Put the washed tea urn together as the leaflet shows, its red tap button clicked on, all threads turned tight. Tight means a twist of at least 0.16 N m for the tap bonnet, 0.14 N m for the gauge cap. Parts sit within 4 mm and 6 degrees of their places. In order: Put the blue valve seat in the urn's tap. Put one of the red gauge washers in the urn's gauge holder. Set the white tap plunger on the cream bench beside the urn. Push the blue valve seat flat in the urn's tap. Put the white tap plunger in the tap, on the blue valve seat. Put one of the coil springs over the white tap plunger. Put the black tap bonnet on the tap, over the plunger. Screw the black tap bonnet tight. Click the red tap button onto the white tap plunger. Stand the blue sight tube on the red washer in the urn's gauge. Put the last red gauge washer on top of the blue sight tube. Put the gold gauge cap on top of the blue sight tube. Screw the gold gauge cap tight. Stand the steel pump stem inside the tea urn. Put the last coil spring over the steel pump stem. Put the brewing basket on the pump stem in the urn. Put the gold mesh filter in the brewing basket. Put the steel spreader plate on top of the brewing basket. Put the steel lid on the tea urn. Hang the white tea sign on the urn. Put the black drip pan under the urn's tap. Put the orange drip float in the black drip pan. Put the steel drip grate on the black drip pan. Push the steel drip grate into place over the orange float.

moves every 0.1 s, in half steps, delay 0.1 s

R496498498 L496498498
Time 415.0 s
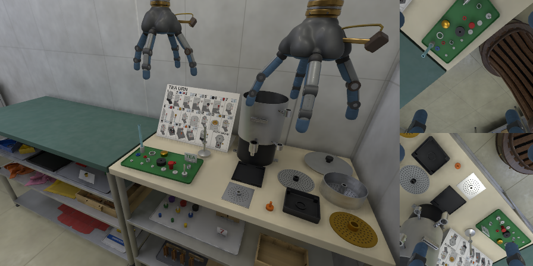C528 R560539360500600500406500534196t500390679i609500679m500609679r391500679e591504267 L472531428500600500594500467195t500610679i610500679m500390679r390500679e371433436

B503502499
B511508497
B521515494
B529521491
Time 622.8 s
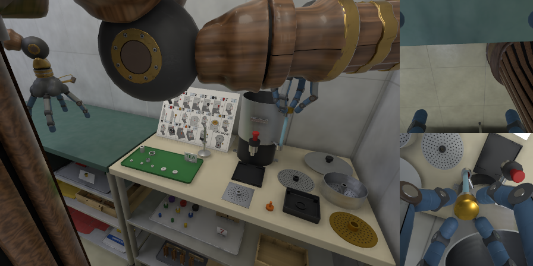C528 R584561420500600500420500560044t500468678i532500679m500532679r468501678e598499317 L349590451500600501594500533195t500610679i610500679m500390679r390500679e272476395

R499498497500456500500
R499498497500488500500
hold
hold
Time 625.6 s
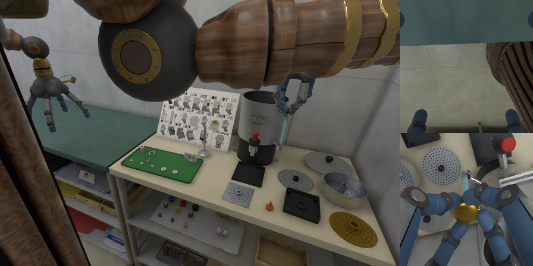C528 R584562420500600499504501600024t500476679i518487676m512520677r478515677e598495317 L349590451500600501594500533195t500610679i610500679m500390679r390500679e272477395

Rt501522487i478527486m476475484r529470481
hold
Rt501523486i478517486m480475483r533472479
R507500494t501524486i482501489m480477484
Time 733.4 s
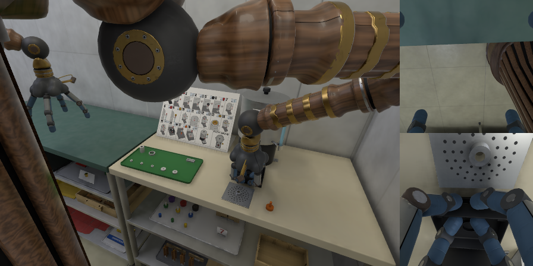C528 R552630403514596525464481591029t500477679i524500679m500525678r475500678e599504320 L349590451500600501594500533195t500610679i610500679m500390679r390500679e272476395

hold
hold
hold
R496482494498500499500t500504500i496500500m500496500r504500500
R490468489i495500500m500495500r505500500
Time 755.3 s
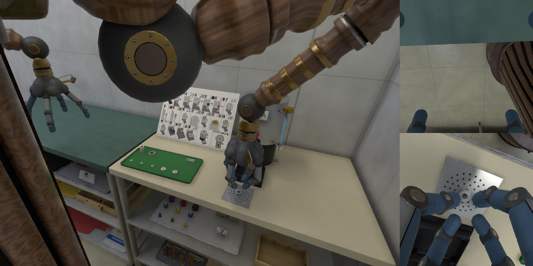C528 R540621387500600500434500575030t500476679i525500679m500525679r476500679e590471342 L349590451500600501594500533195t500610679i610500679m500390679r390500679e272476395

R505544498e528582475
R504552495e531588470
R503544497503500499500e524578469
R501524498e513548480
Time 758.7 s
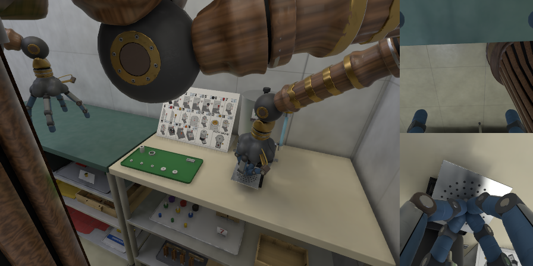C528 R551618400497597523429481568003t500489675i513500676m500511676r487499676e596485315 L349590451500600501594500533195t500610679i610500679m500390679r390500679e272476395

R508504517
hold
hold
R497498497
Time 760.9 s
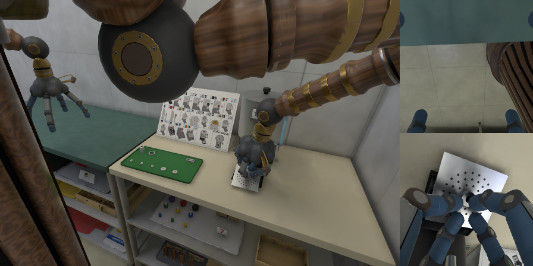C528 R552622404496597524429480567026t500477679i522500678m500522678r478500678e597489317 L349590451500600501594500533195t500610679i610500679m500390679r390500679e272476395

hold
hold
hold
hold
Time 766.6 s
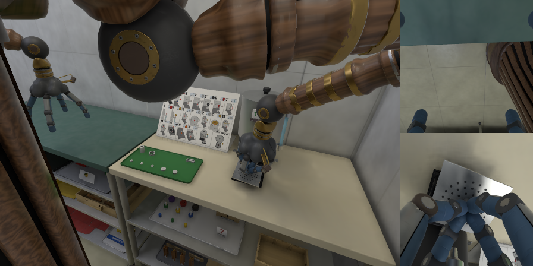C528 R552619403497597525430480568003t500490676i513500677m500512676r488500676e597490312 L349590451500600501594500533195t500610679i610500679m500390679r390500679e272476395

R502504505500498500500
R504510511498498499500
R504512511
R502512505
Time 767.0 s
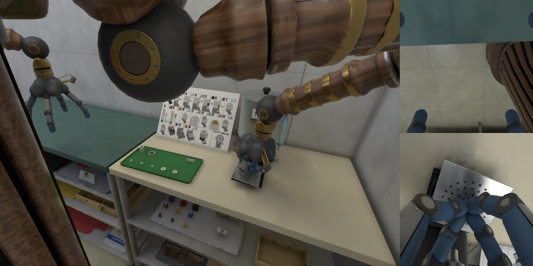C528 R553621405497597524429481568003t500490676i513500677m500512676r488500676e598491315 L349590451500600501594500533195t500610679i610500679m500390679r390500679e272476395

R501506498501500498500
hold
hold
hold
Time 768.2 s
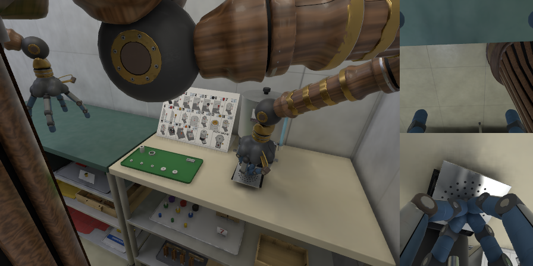C528 R553623405498597524429481568003t500489676i513500677m500512675r488500677e598493315 L349590451500600501594500533195t500610679i610500679m500390679r390500679e272476395

Ri496500497m500499499r504500498
Rt500499500i497500498m499500500r503500498
Rt500498500i498500498m500501500r502500499
R498498499t500494501i503500500m500505501r497499500
Rt500490503i508500502m500509503r491500502
R501498498t500489502i510500502m500510503r490500502
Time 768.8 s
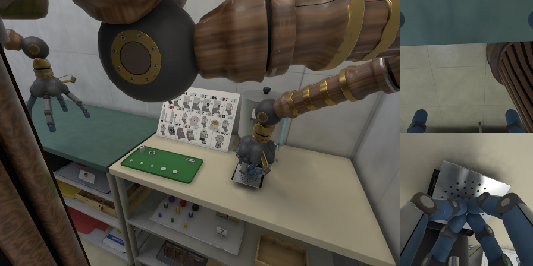C528 R553623405498597525429481568010t500486677i514500676m500515676r486500676e598493315 L349590451500600501594500533195t500610679i610500679m500390679r390500679e272476395

R501498498i508500502
hold
hold
R498488490502504501500t500504500i496500500m500496500r504500500
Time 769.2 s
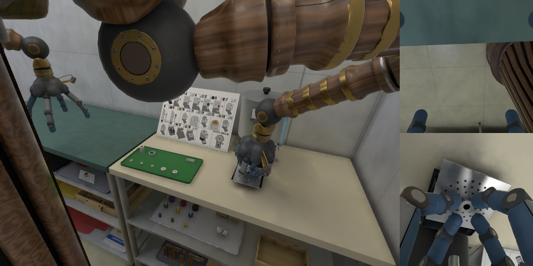C528 R553622405498597525429481568027t500477678i523500679m500523678r477500678e598493315 L349590451500600501594500533195t500610679i610500679m500390679r390500679e272476395

R495482482503510499500
R491492476505518498500i495500500
R488504477510526498500t500504500i495500500m500495500r505500500
R489510480511530496500t500504500i495500500m500496500r504500500
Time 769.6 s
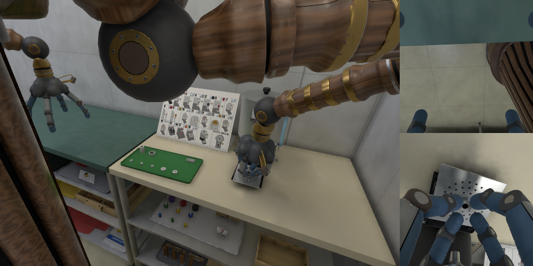C528 R552621401502596528436480574020t500481678i519500679m500520679r481500679e598499306 L349590451500600501594500533195t500610679i610500679m500390679r390500679e272476395

R488512482510530498500i495500500m500495500r505500500
R489516484510532498500t500504500i495500500m500495500r505500500e495574467
R492518488509530495500t500504501m500495500
R499510502506520496500t500499500i498500499m500499499r501500499
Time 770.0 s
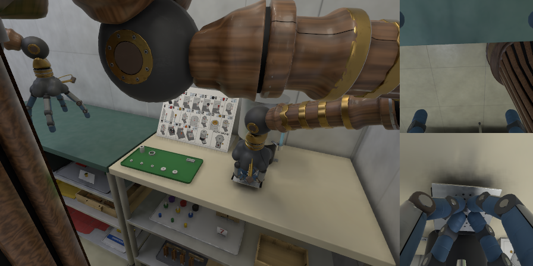C528 R550624398511594533455475586010t500485678i514500679m500514679r486500679e597515298 L349590451500600501594500533195t500610679i610500679m500390679r390500679e272476395

R506502516503510499500t500509495i484500491m500485491r515500491
R509496525t500502500i499500500m500499500r501500500
R511494531
R512492529m500500501
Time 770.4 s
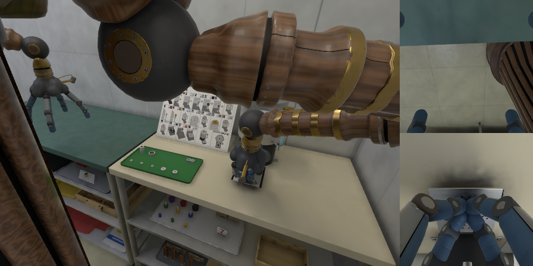C528 R551624402514593534461474588006t500487679i511500679m500512678r489500678e597517301 L349590451500600501594500533195t500610679i610500679m500390679r390500679e272476395

R510494526
R507496518
R506496511t500501499
R504498506
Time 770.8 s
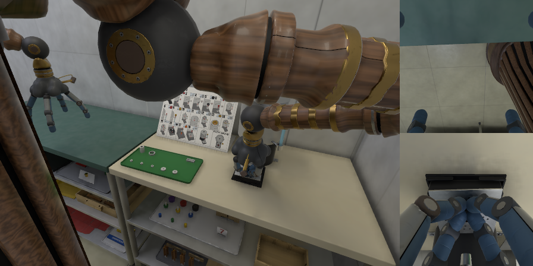C528 R553623408514593534461474588007t500487680i512500679m500513679r488500679e598516305 L349590451500600501594500533195t500610679i610500679m500390679r390500679e272476395

R503498503
R501498503
hold
R500500496
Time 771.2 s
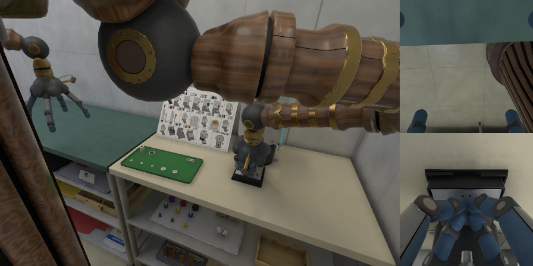C528 R554623409514593534461474588007t500487679i512500679m500513679r488500679e598516306 L349590451500600501594500533195t500610679i610500679m500390679r390500679e272476395

R499500493
R499498497
R501498503
R503498503
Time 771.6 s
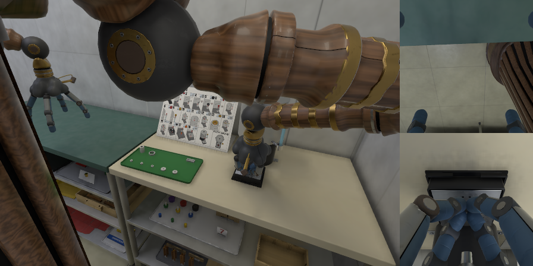C528 R554623409514593534461474588007t500487679i512500679m500513679r488500679e598516306 L349590451500600501594500533195t500610679i610500679m500390679r390500679e272476395

hold
hold
hold
R494486484t500495500i505500500m500504500r495500500
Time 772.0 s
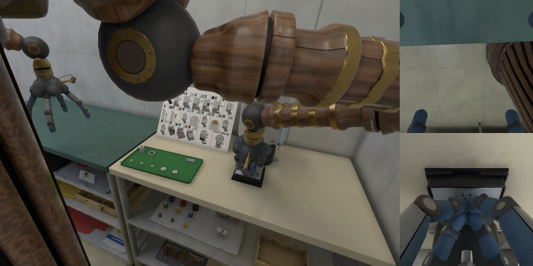C528 R554623409514593534461474588007t500487679i512500679m500513679r488500679e598516306 L349590451500600501594500533195t500610679i610500679m500390679r390500679e272476395

R486474468t500490500i511500500m500510500r489500500
R479472452t500485500i516500500m500515500r484500500e497478466
R474474443t500487500i514500500m500514500r486500500e495480461
R476478448e493486465
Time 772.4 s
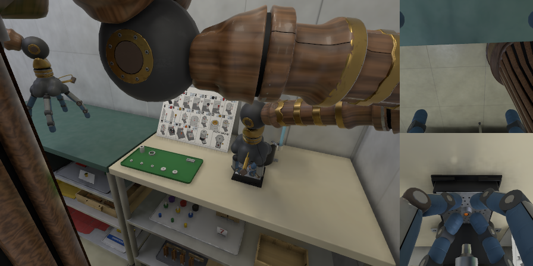C528 R550617400514593534461474588033t500473679i526500679m500525679r475500679e597512298 L349590451500600501594500533195t500610679i610500679m500390679r390500679e272476395

R484484462e496492470
R493492480500500500500e497494488
hold
hold
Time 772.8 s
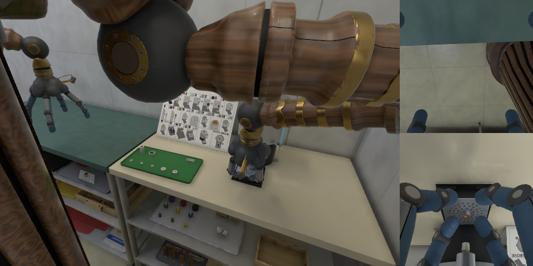C528 R548615395514593534461474588040t500470679i530500679m500530679r470500679e596511294 L349590451500600501594500533195t500610679i610500679m500390679r390500679e272476395

hold
R506510516511500496500t500503500i497500500m500497500r503500500
R514518532521500492500t500505498i494500497m500494497r506500497
R520520544526502490500t500518491i475500487m500475487r525500487
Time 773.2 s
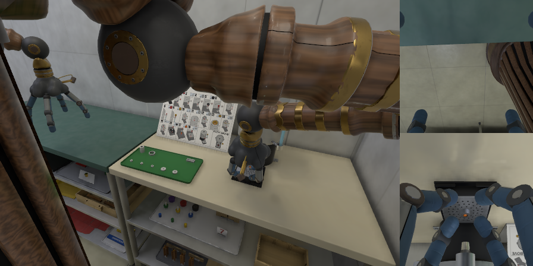C528 R550617399517590541460468586036t500472679i528500679m500528679r473500678e595517292 L349590451500600501594500533195t500610679i610500679m500390679r390500679e272476395

R524518550530502487500t500503500i497500500m500497500r503500500
R525514552532500486500t500511494i483500491m500483491r516500491
R524508552532500486500t500492505i511500507m500511507r489500507
R519502547529500488500t500506497i492500496m500492496r508500496e475568483
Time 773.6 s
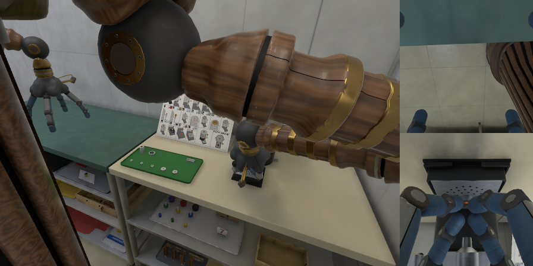C528 R555620411525576560456454577011t500483674i513500672m500513672r487500672e591535286 L349590451500600501594500533195t500610679i610500679m500390679r390500679e272476395

R517502542522500490500t500514492i480500487m500480487r520500488
R518502540517500492500t500496503i508500504m500508504r493500504
R515504535515500496500
R508510521511500496500m500514507
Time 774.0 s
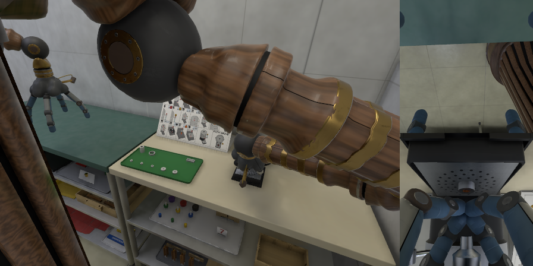C528 R559621421529566569454447571019t500480677i518500676m500518676r483500676e588544285 L349590451500600501594500533195t500610679i610500679m500390679r390500679e272476395

R502514505
R500510496
R499506491t500499500
R496504489r499500500
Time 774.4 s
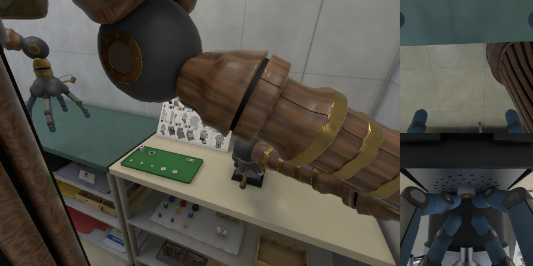C528 R560623421530564570453446570029t500476679i524500679m500525679r476500679e586548284 L349590451500600501594500533195t500610679i610500679m500390679r390500679e272476395

R495502491
R495502491i501499500
R495502491t500498501
Rt500497501
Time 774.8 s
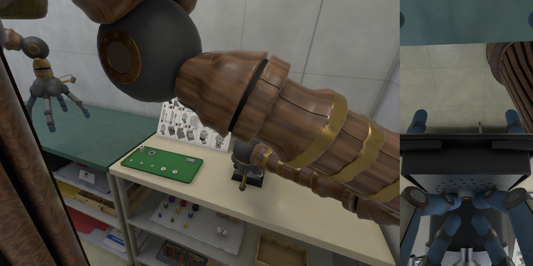C528 R559623420530564570453446570029t500476679i524500679m500525679r475500679e585548283 L349590451500600501594500533195t500610679i610500679m500390679r390500679e272476395

R499498497
R500488500t500499500
R501480498499500502500t500501500
R492482477489500504500
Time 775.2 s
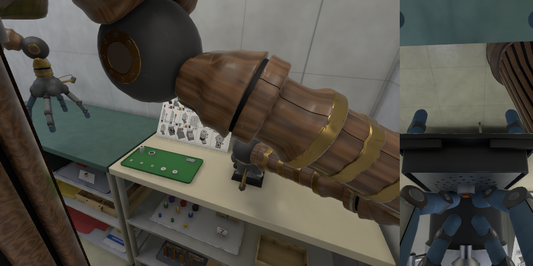C528 R559621420530565570453446570031t500474679i525500679m500525679r475500679e586547283 L349590451500600501594500533195t500610679i610500679m500390679r390500679e272476395

R480488455479500508500
R475492446473500512500e531424524
R476494444470500513500
R480496450471500512500
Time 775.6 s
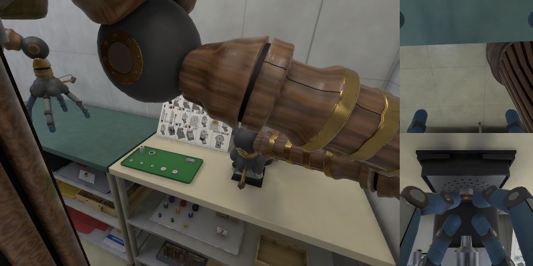C528 R554620408524579557457456579030t500475679i525500679m500525679r475500679e592532286 L349590451500600501594500533195t500610679i610500679m500390679r390500679e272476395

R484496461476500509500
R491498476486500507500
hold
R499500497497500501500
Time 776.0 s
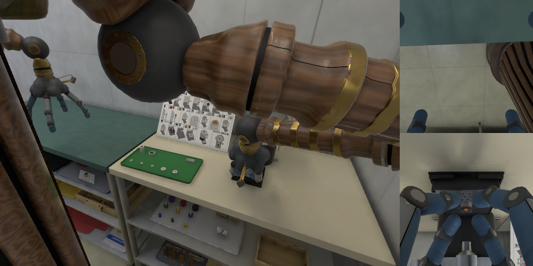C528 R551620403520585548459463583030t500475679i525500679m500525679r475500679e594524289 L349590451500600501594500533195t500610679i610500679m500390679r390500679e272476395

hold
hold
R494486484495500502500t500497500i502500500m500503500r497500500
R487476470487500505500t500495500i505500500m500505500r495500500
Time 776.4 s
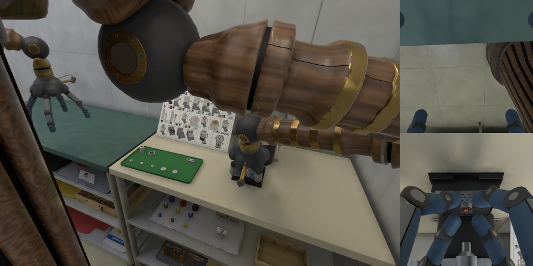C528 R551619402520587546459465584031t500475679i525500679m500525679r475500679e594522290 L349590451500600501594500533195t500610679i610500679m500390679r390500679e272476395

R485476465482500507500
R484482467481500509500
R490490478486500507500
hold
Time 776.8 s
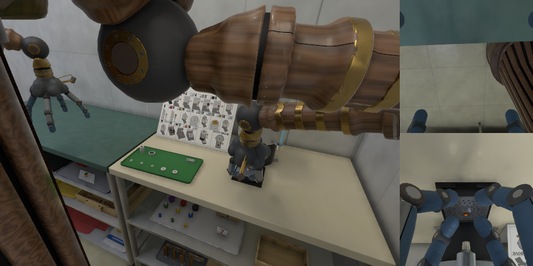C528 R548615395515593535461473588039t500471679i530500679m500529679r471500679e596512293 L349590451500600501594500533195t500610679i610500679m500390679r390500679e272476395

hold
hold
hold
hold
R506510516511500496500t500505500i495500500m500495500r505500500
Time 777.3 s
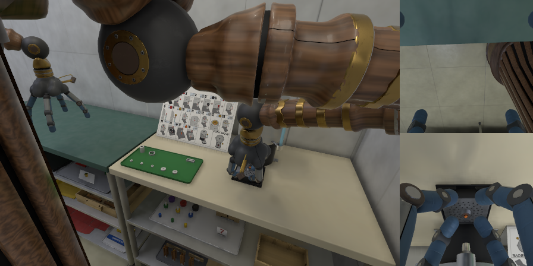C528 R548615395514593534461474588040t500470679i530500679m500529679r470500679e596511294 L349590451500600501594500533195t500610679i610500679m500390679r390500679e272476395

R515520535522498490500e493554486
R520522545527498488500t500504498i495500498m500495498r506500498
R522518551530500487500t500516492i477500488m500477488r523500488
R522512551534500486500t500501500i499500500m500499500r501500500
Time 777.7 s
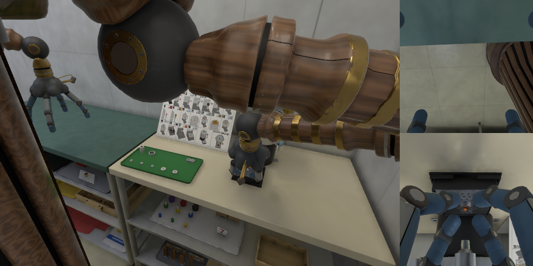C528 R552619405522584550458461582024t500478677i521500676m500521676r479500676e594526290 L349590451500600501594500533195t500610679i610500679m500390679r390500679e272476395

R520506550534500486500t500497502m500504503r496500503
R520502545527500488500
R519502543522500490500
R516502539518500493500
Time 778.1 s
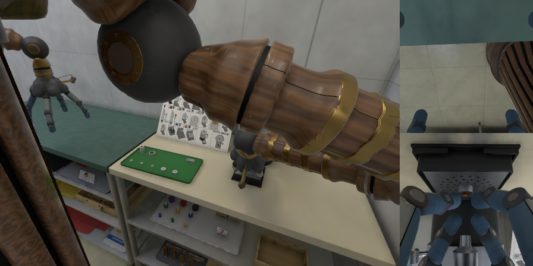C528 R557620417528570566454449573029t500475679i524500678m500524679r476500679e589541285 L349590451500600501594500533195t500610679i610500679m500390679r390500679e272476395

R514504532515500496500e487536501
R509510519509500495500e492526503
R503516503503500497500e493520501
R498512495
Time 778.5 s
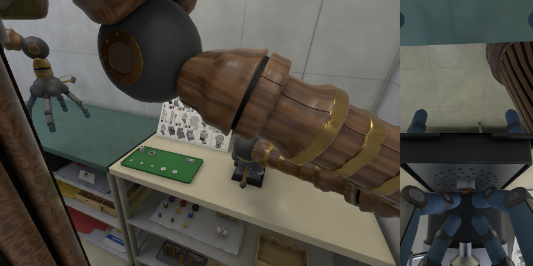C528 R559623422530564570452446570030t500475679i524500678m500525679r476500679e587547285 L349590451500600501594500533195t500610679i610500679m500390679r390500679e272476395

R498504490
R498500490
R498500490
hold
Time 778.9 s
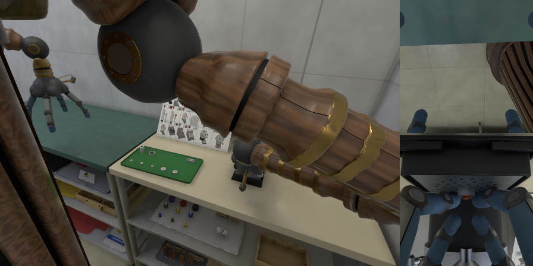C528 R559623420530564571452446569030t500475679i524500678m500525679r476500679e586548283 L349590451500600501594500533195t500610679i610500679m500390679r390500679e272476395

R499498497
R500488500
R499480497499500502500
R491484476489500504500
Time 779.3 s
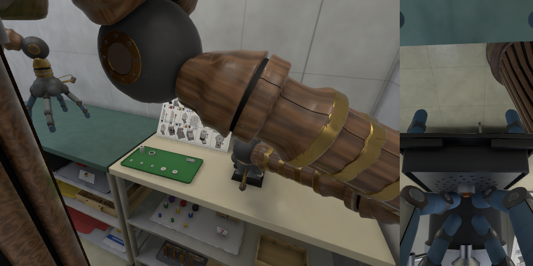C528 R559621420530565570453446570030t500475679i524500678m500525679r476500679e586546283 L349590451500600501594500533195t500610679i610500679m500390679r390500679e272476395

R481490453479500508500
R476492444474500510500
R478494445470500513500
R481496453471500512500
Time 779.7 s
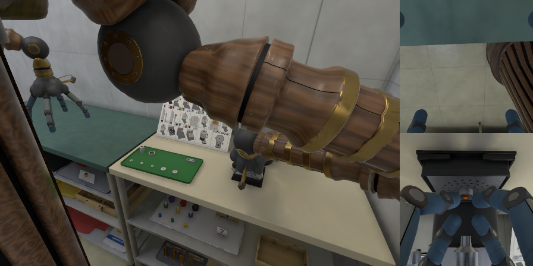C528 R554620408524578557456456578030t500475679i524500678m500525679r476500679e591532285 L349590451500600501594500533195t500610679i610500679m500390679r390500679e272476395

R484496462476500509500e522436535
R491498476484500506500e513460525
Re504486515
hold
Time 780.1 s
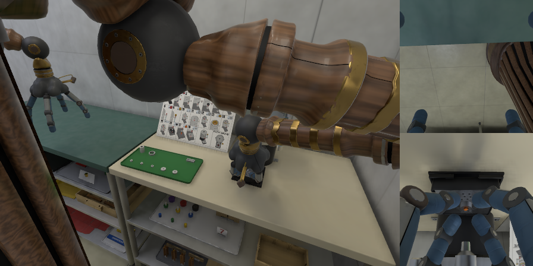C528 R551620403520586548458464583030t500475679i524500678m500525679r476500679e594524290 L349590451500600501594500533195t500610679i610500679m500390679r390500679e272476395

hold
hold
R494486484494500504500t500497500i503500500m500503500r497500500
R487476470489500506500t500495500i506500500m500505500r495500500
R483476464482500507500r495500500
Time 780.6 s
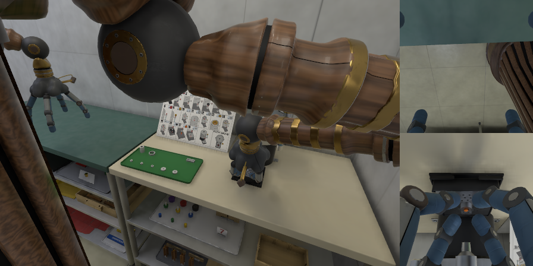C528 R551618401519587545459466584033t500474679i525500678m500526679r474500679e595519290 L349590451500600501594500533195t500610679i610500679m500390679r390500679e272476395

R484484467479500508500
R491492481487500505500
R497498492
hold
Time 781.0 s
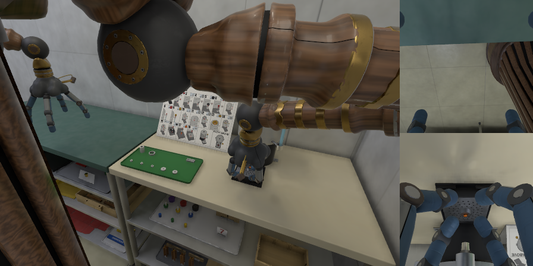C528 R548615395515592535460473588040t500470679i530500678m500529679r470500679e596512294 L349590451500600501594500533195t500610679i610500679m500390679r390500679e272476395

hold
R506480501494500504500t500494500i505500500m500506500r494500500
R514460504488500508500t500489500i511500500m500511500r489500500e505426524
R518440503485500509500t500484500i516500500m500516500r484500500e500398526
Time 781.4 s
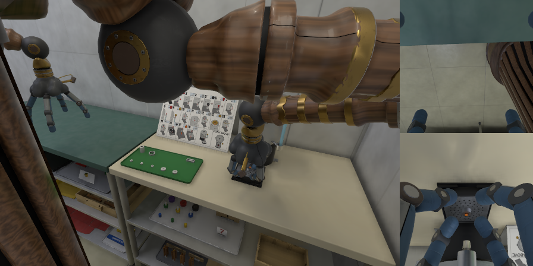C528 R549611395512594531461476589049t500465679i534500678m500534679r466500679e597504296 L349590451500600501594500533195t500610679i610500679m500390679r390500679e272476395

R520424504483500510500t500485500i516500500m500516500r484500500e493380525
R518414503483500510500
R517412501485500509500
R513416495489500506500e480428491
